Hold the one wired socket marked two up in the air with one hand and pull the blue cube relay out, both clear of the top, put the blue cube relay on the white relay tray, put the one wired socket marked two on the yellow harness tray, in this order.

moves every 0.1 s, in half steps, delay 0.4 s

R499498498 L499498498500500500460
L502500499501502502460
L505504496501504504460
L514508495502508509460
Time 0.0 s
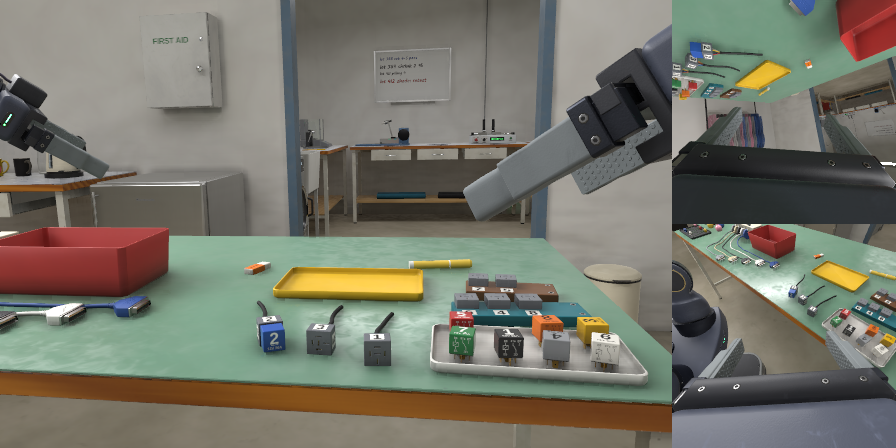C511 R529514331447552566577497564110e500459249 L418512428559554560442477578110e371459318

L521512492503514515464
L528516491505520521500
L535520490506524525500
L536522488506524528500
L536522488506526528500
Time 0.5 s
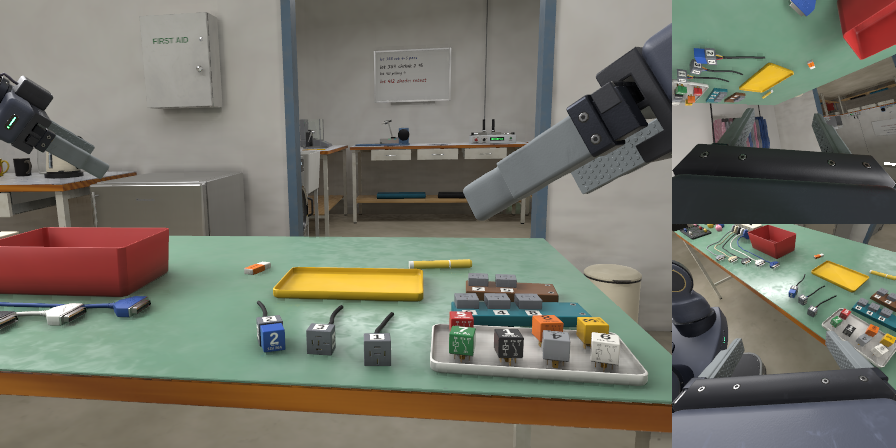C511 R529514331447552566577497564110e500459249 L421513427559557557449472581063e371458320

L536520488505526526500
L536522488506526528500
L533522488507524527500
L535522487507526527500
L535520487505526526500
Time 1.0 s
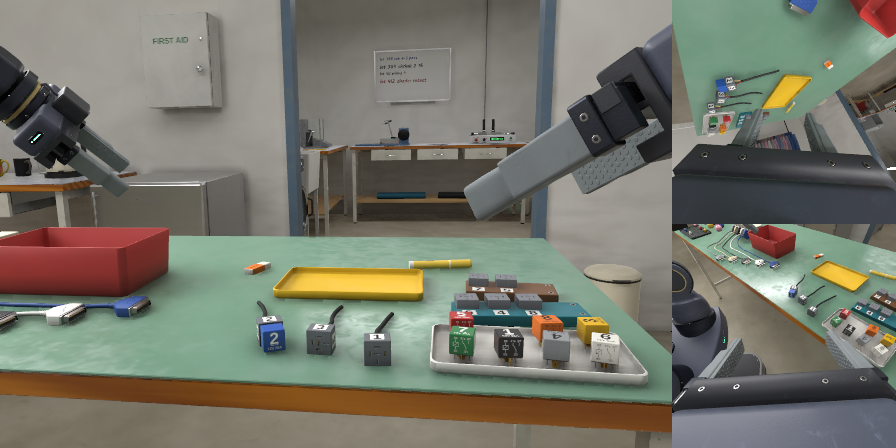C511 R529514331447552566577497564110e500459249 L431519424555570546479458588056e374457326

L536520488505524526500
L535520490507524527500
L535520490507526527500
L533520491505526526500
L533520491505524526500
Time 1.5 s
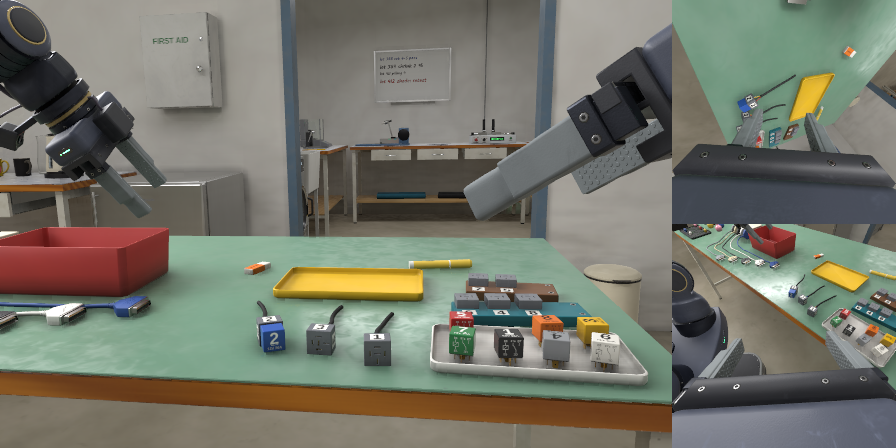C511 R529514331447552566577497564110e500459249 L441526421546580539512452587056e377455334

L535520490507524527500
L533520488507524527500
L533520488505526526500
L533518491505526526500
L533518491507526527500
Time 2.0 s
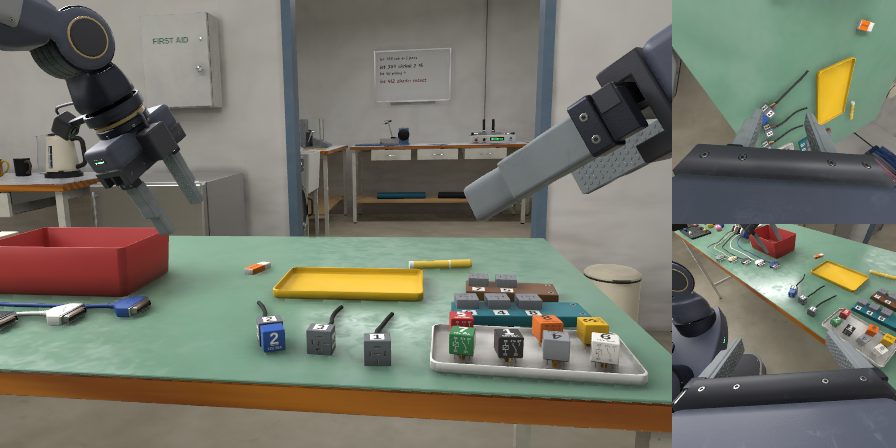C511 R529514331447552566577497564110e500459249 L451532419532588534544454577056e380455346

L533520491507526527500
L533520491506524528500
L534518492506524528500
L534518492507526527500
L533518491506526525500
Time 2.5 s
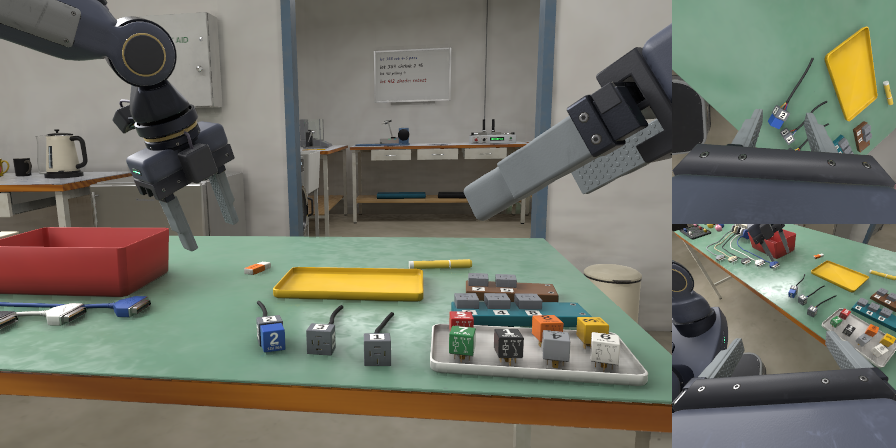C511 R529514331447552566577497564110e500459249 L461538416515593534574467558056e384458363

L533518491505524526500
L533518491506524528500
L529524496506522525500
L524534499505520521500
L515544504503514515500
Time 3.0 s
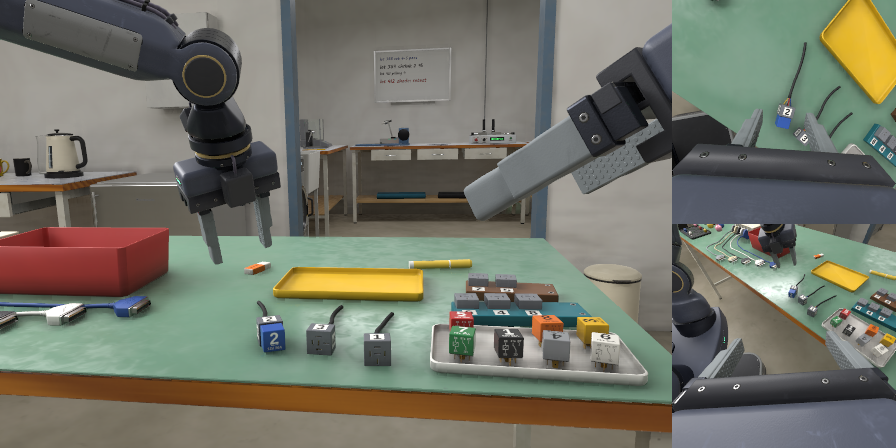C511 R529514331447552566577497564110e499459249 L471543414499593537592487537056e396464380

L507550510502510509500
L500546510
L498532507
L497518502
hold
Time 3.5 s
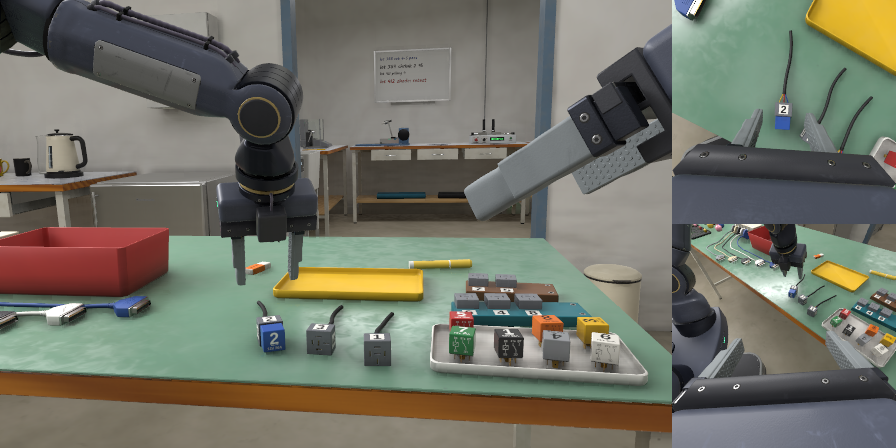C511 R529514331447552566577497564110e499459249 L476553415490591541597500523056e409470389

hold
hold
hold
hold
L497496500
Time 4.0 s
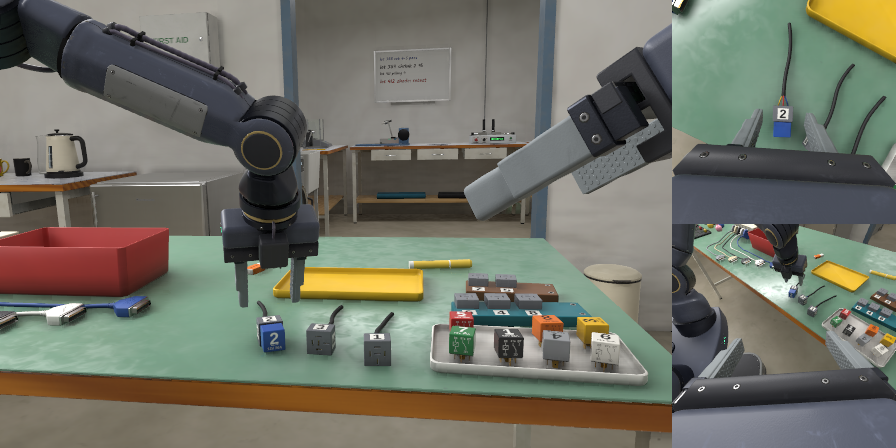C511 R529514331447552566577497564110e499459249 L476558416490591541597500523056e410472390

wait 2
L499500498
L497508502
L496520508500498500500
L493534518500496500500e510520520
L494546522500496500500e512524526
L493546520e511522522
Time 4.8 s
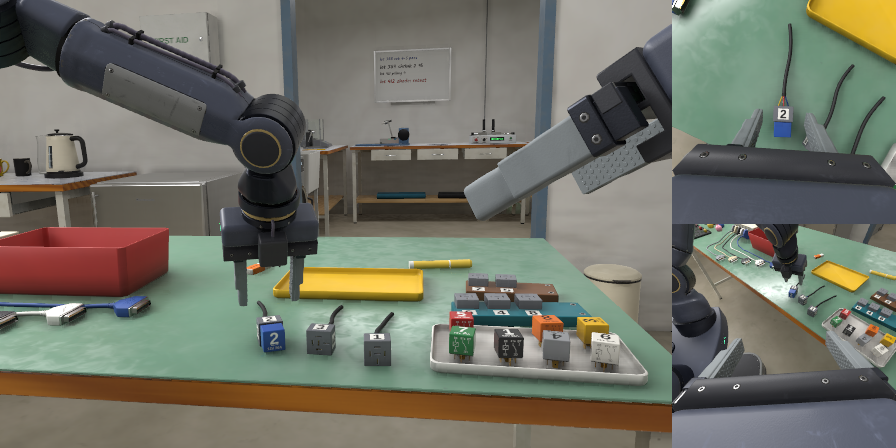C511 R529514331447552566577497564110e499459249 L476558416491591541597500523056e410472390

L493538518
L495522511502500499500
L498512504
L498504501
hold
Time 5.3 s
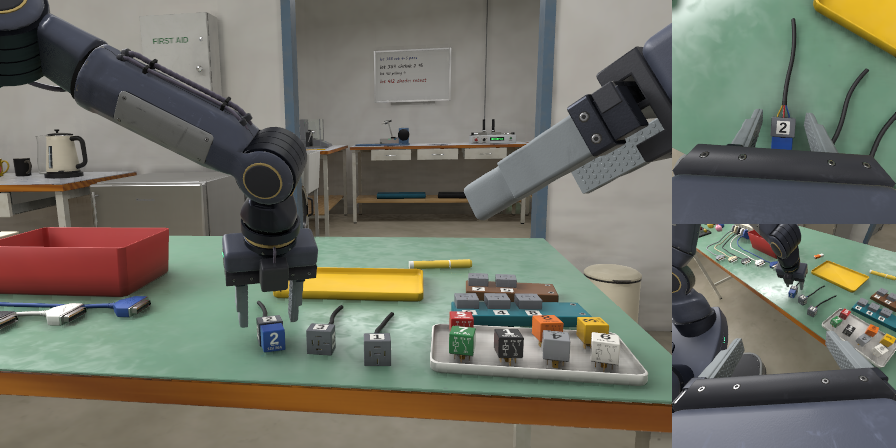C511 R529514331447552566577497564110e499459249 L474569421489591540597500525056e412477395

L497498500500500500460
L499498498500500500460
L499498498500500500460
hold
L497498500500500500460
L499498498500500500463
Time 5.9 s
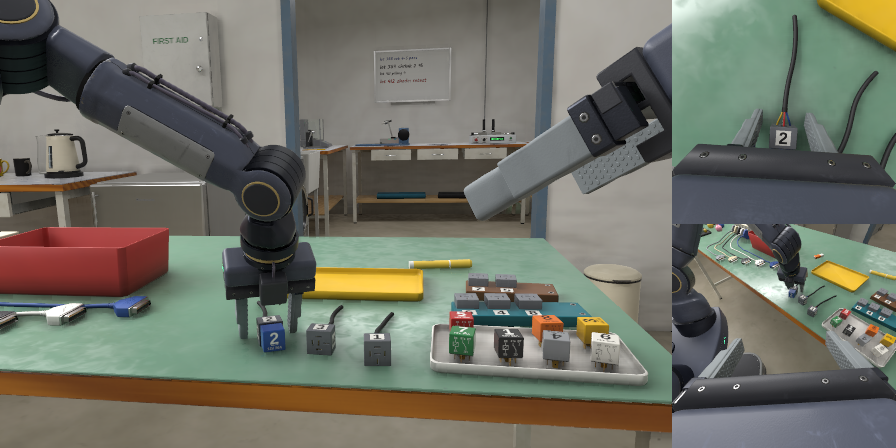C511 R529514331447552566577497564110e499459249 L474571423489591541597500525056e413478396

hold
hold
hold
hold
hold
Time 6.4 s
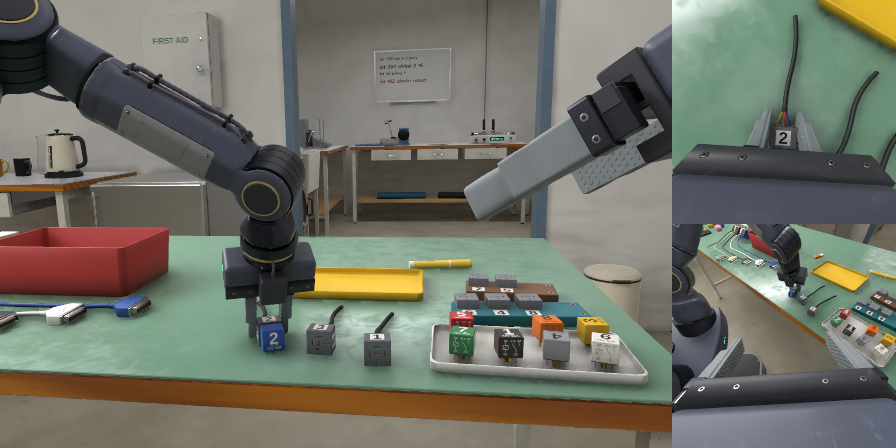C511 R529514331447552566577497564110e499459249 L474571422489591541597500525031e413478396

hold
R498498501500500500460 L498490501
R501496504502502499460 L500478500
R503494510503504498460 L502460496499500498500
R503490515503506498500 L508446491496500498500
R505488521503508498500 L521440482489500495500
R509484528505510496460 L537440473481500491500
R510482535506512495468 L553446464476500488500e504506505
R511480539508514497500 L564454455471500484500e512514513
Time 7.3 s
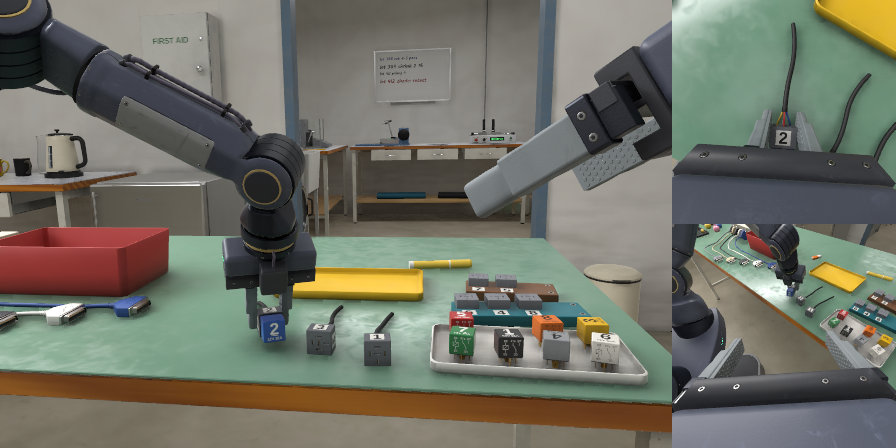C511 R530513334449552568578496562094e499459249 L475563422490591539597500525031e411475393

R512478543508516497500 L568458450468500484500e521518515
R513476545508516494500 L569456449467500482500
R515476544508516494500 L569456449467500482500
R513478545508516494500 L572454450467502482500
R510484545506514495500 L572456450467502482500
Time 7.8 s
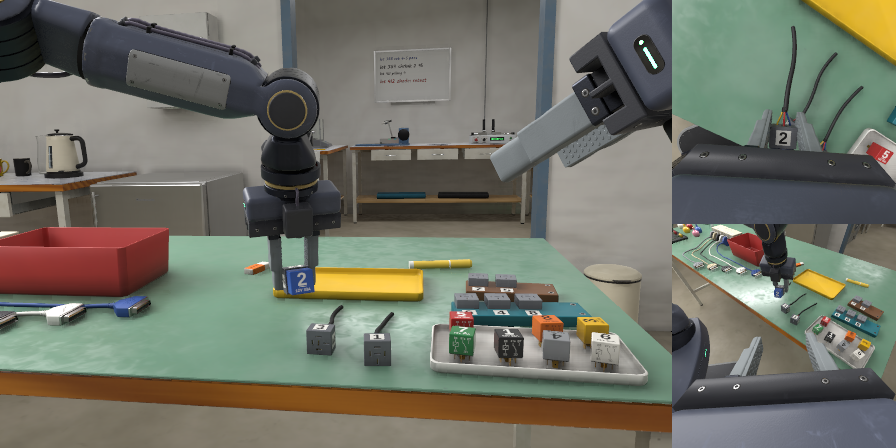C511 R533508343458550576584491553048e499459250 L488551413500598520596495526031e413476394

R506488545506512495500 L571454448467500482500e539530516
R502494540505510496500 L568454450468500484500
R500498537504508499500 L569452452467500482500
R499500533504506499500 L571450451467500482500
R497504527 L569452449467500482500
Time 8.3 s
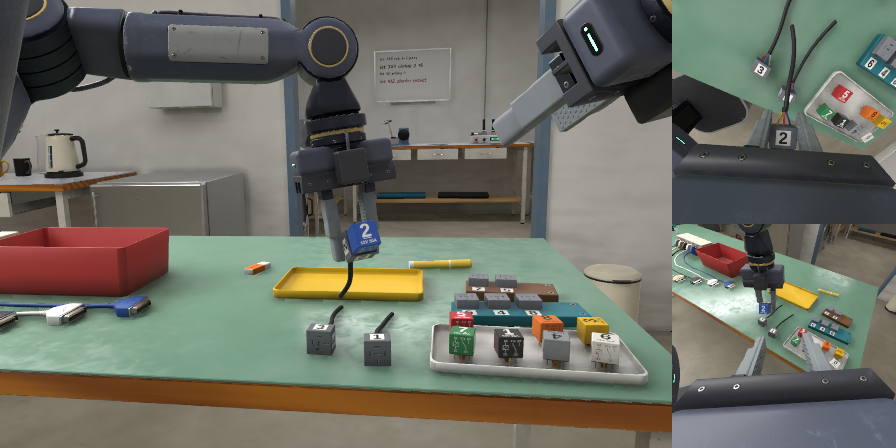C511 R537503356471546584590483540048e499459253 L508539399516598488595488528031e422482397

R494506519 L561458455471500484500
R493504515 L550462463475500486500
R495502511 L535472474483500490500e531524502
R496502505 L521484485491500494500
L507492492495500496500
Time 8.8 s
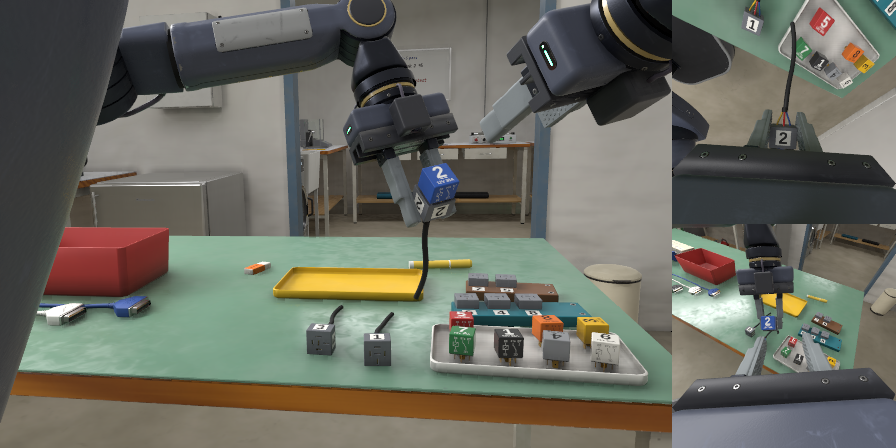C511 R537504365476544587592481535048e501459256 L527526386530586459593483533031e434489398

R497500500 L500496497
hold
hold
hold
hold
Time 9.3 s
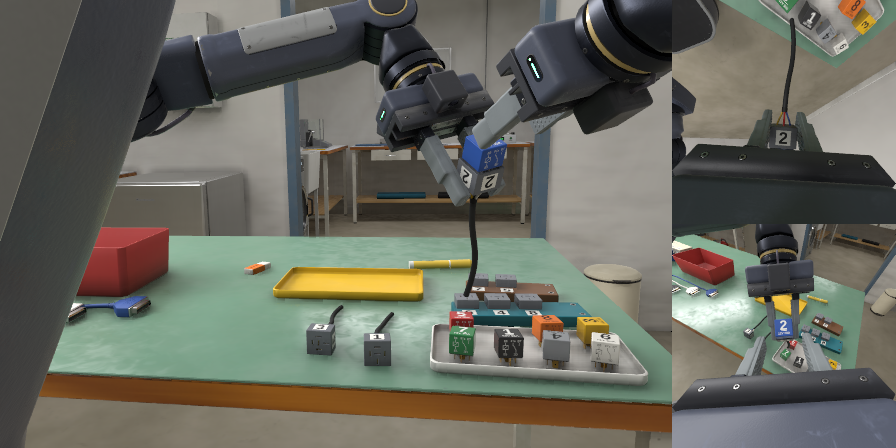C511 R536505367476544587592481535048e502460258 L534521381536578449592481534031e438492398

R496496498
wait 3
R496502505
R493508515
R489514528
R487518537
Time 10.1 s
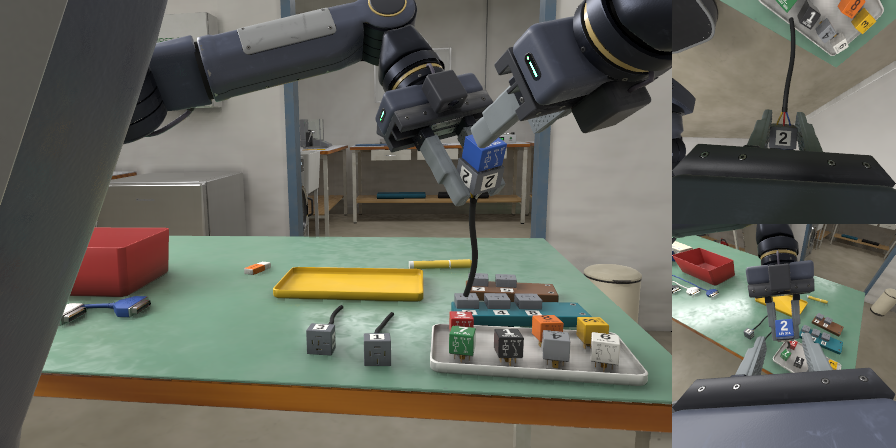C511 R536504367476544587592481535048e501460257 L534521381536578449592481535031e438492398

R489518535
R491514529
R493508520
R494502509
R497502502
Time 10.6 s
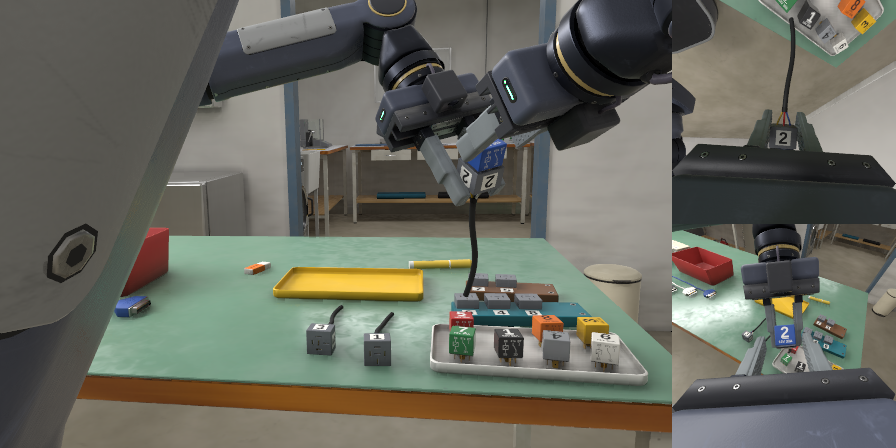C511 R534509375476544587592481535048e504461263 L534521381536578449592481535031e438492398

hold
hold
R499498498500500500460
R499498498500500500460
R497498500499500498460
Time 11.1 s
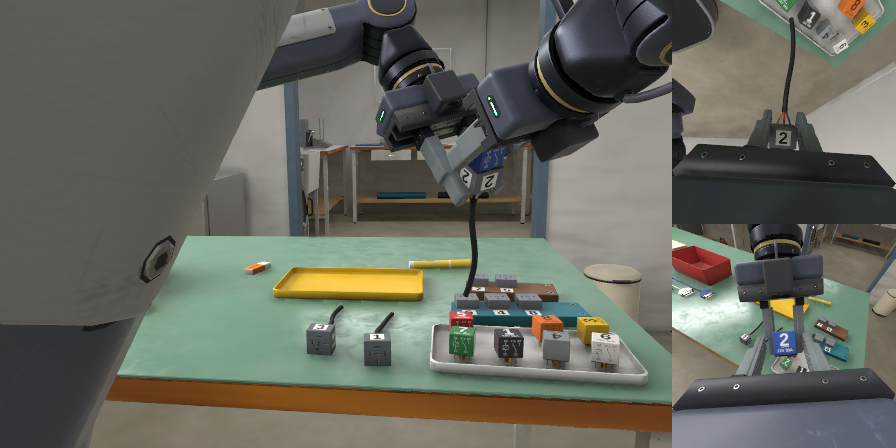C511 R533510378476544587592481535048e505462265 L534521381536578449592481535031e438492398

hold
R499498498500500500468
R498498497 L499498498
hold
hold
hold
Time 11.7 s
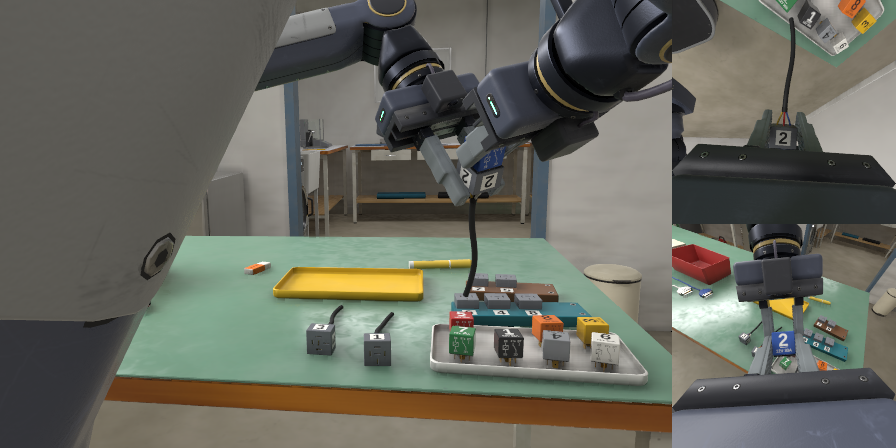C511 R533510378477544587592481535027e505461265 L534521381535578449592481534031e438492398

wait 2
R498490494
R497482490502500499500
R497476485509502498500
R497474482513502498500
R498474487498498501500
R498478491485494506500
R498482491500498503500
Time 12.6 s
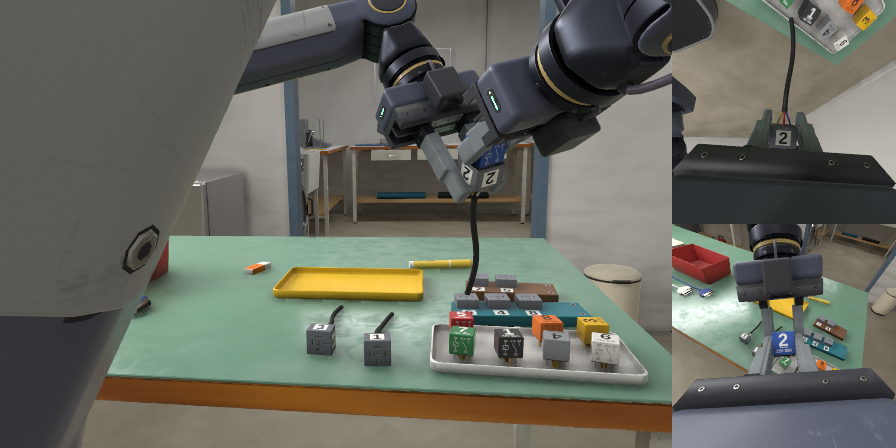C511 R533509377478543587592479534027e504461263 L534519380536578448592480534031e438492398

R499482488519502496500
R498480487507500500500
R500478490486496505500
R498480491498498501500
R499482488518502497500
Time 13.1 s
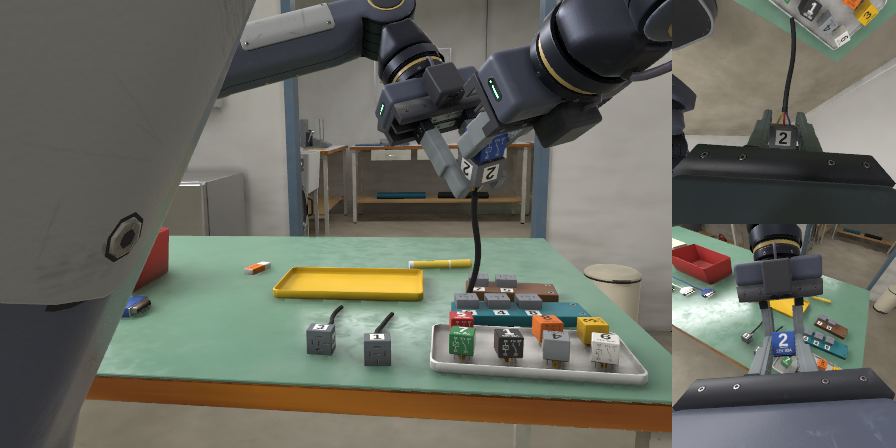C511 R533508376478542588592479533027e504461262 L534519379536577448592480533031e438492398

R498480487506500501500
R500480490486496505500
R498480491500498500500
R499482488519502496500
R498478487506500501500
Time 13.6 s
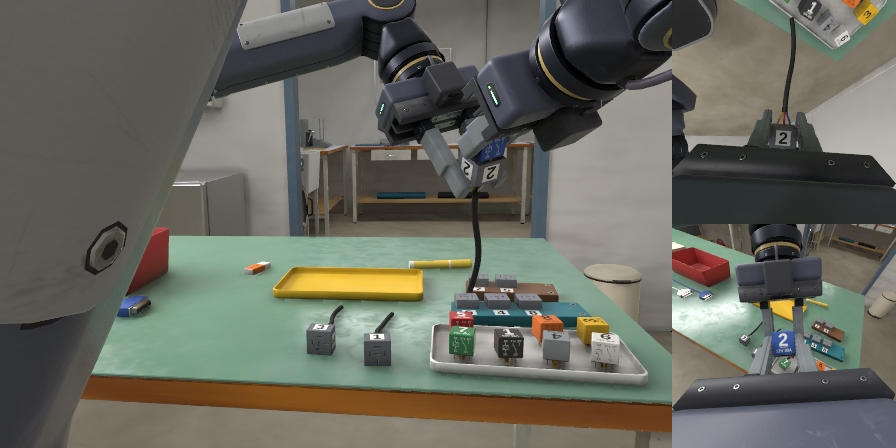C511 R533507376478544587592480534027e503461263 L534519379536577447592480533031e438492398

R500478490486496505500
R498480491498498501500
R499482488519502496500
R499480486507500500500
R499478488488496507500
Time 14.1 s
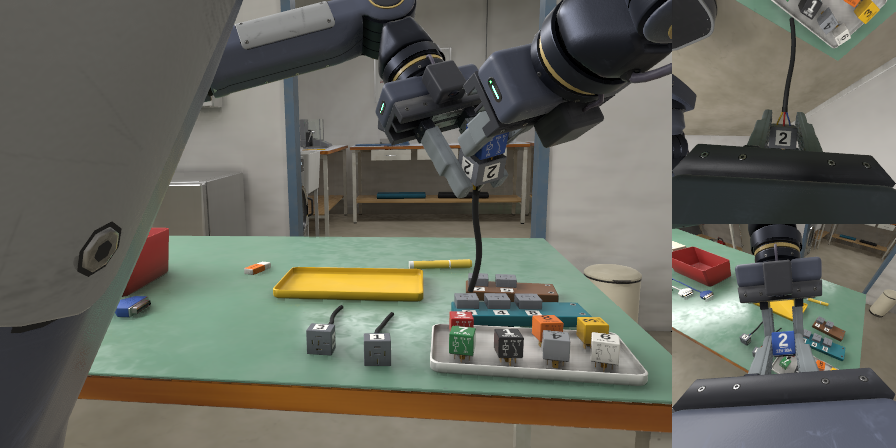C511 R533507376477547585592482535027e503461264 L534518379536577447592480534031e438492398

R498480491500498503500
R499480488518502497500
R499478486507500500500
R499478488486496505500
R498480491498498501500
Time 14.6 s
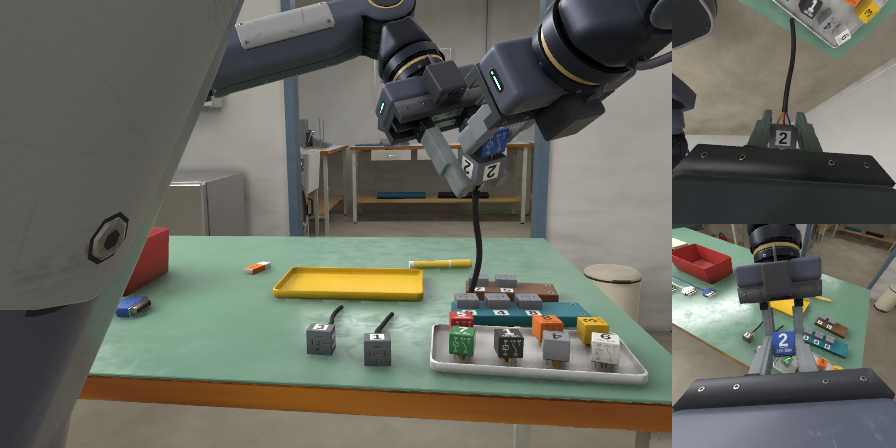C511 R533507376477544587592480534027e503461263 L534519379536577447592480534031e438492398

R499482488519502496500
R499480486507500500500
R499478488485496506500
R498480491491496504500
R499482488507500500500
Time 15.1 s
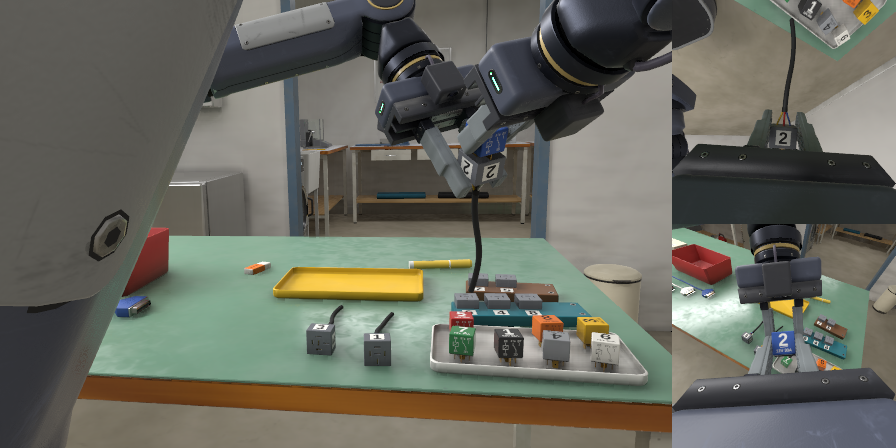C511 R533507376478542588592479533027e503461261 L534519379536577447592480534031e438492398

R501494492508502497500
R499498498
R498500501502500499500
hold
hold
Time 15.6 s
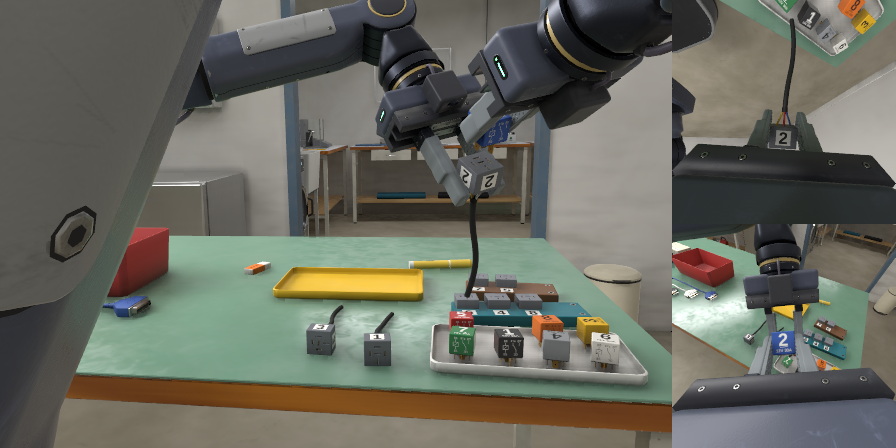C511 R533504374477545586592481535027e502460261 L534521381536578449592481535031e438492398

R498494497 L495500504502502499500
R500492497498502501500 L491502514503506498500
R505502506494506502500 L485506526509512496500
R511516519490512503500 L478512538514518495500
R518538534484518505500 L472516550518522494500
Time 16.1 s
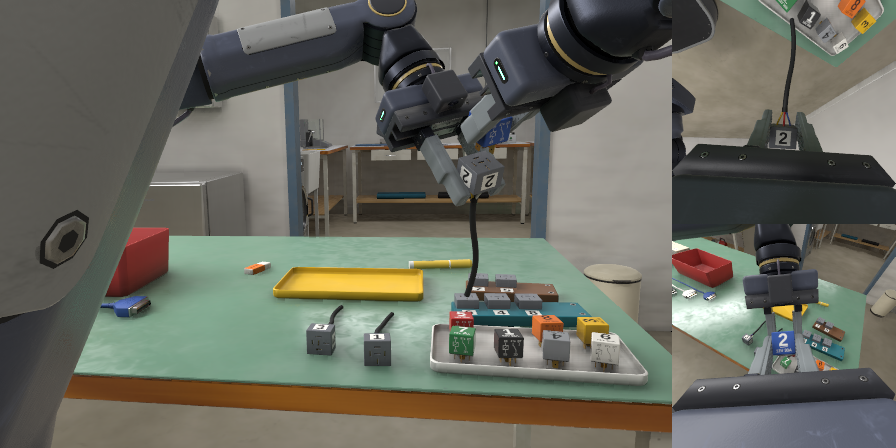C511 R533504374477544587592480534027e502460261 L534521381536578449592480534031e438492398

R523558548479522505500 L469518555520526493500
R524568557478524504500 L467520556521526492500
R527576560476524505500 L467520559521528492500
R525580561476526505500 L465520560524528492500
R527578560476526505500 L467520559524528492500
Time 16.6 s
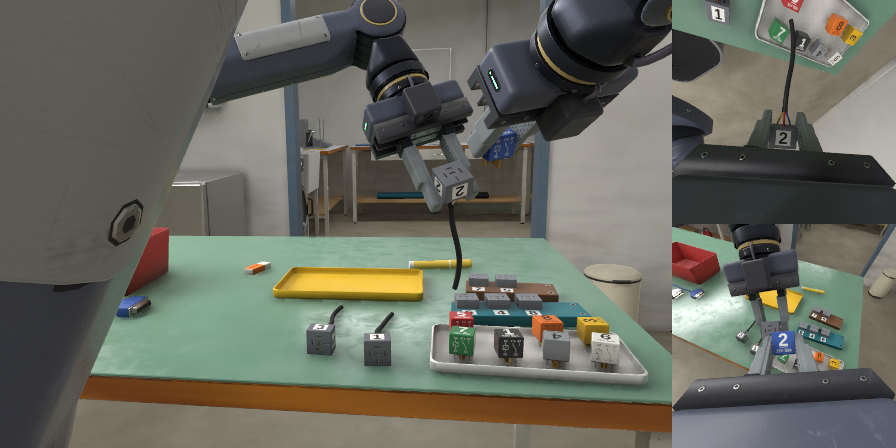C511 R538514383487555582597489523027e503461269 L528525394531584455595471511031e436494400

R527576560476526505500 L467518556521528492500e488512514
R527580560476526505500 L467520559521528492500e486514515
R522578553479524505500 L468520558521528492500e484510512
R519576546482522506500 L469516555521526492500e483508510
R516568533487516502500 L470516557521526492500
